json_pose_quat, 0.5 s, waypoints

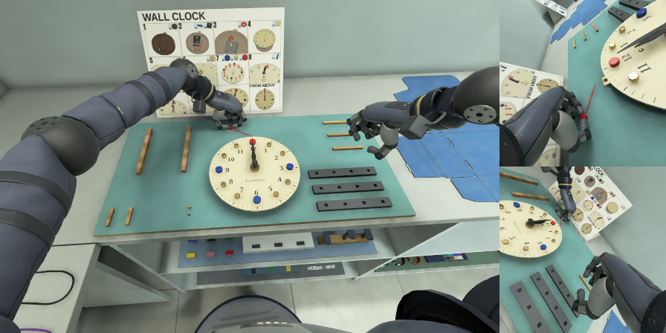R 423 -303 139, 0 0 -100, 93 36 0, 14, tips 17 27 106, 17 67 108, 7 43 74, -10 41 66, -22 39 60. L 656 -22 10, 0 1 -100, -16 99 1, 2, tips 18 -33 106, 19 -57 108, 7 -43 71, -10 -40 64, -21 -39 57. Camera 123 -10 518, 59 -8 -80, -13 -99 0
{"right": {"position": [0.423, -0.303, 0.139], "rotation": [0.000, 0.565, 0.825, 0.002], "gripper": 0.014, "thumb": [0.017, 0.027, 0.106], "index": [0.017, 0.067, 0.108], "middle": [0.007, 0.043, 0.074], "ring": [-0.010, 0.041, 0.066], "little": [-0.022, 0.039, 0.060]}, "left": {"position": [0.656, -0.022, 0.010], "rotation": [0.000, 0.080, -0.997, -0.003], "gripper": 0.002, "thumb": [0.018, -0.033, 0.106], "index": [0.019, -0.057, 0.108], "middle": [0.007, -0.043, 0.071], "ring": [-0.010, -0.040, 0.064], "little": [-0.021, -0.039, 0.057]}}

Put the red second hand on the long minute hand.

{"right": {"position": [0.423, -0.303, 0.140], "rotation": [0.001, 0.568, 0.823, 0.002], "thumb": [0.017, 0.026, 0.106], "index": [0.017, 0.067, 0.107], "ring": [-0.010, 0.041, 0.065], "little": [-0.021, 0.039, 0.058]}, "left": {"position": [0.653, -0.022, 0.028], "rotation": [0.001, 0.115, -0.993, 0.000], "gripper": 0.000, "thumb": [0.019, -0.043, 0.101], "index": [0.020, -0.045, 0.102], "middle": [0.007, -0.043, 0.067], "ring": [-0.010, -0.040, 0.058], "little": [-0.021, -0.039, 0.054]}}
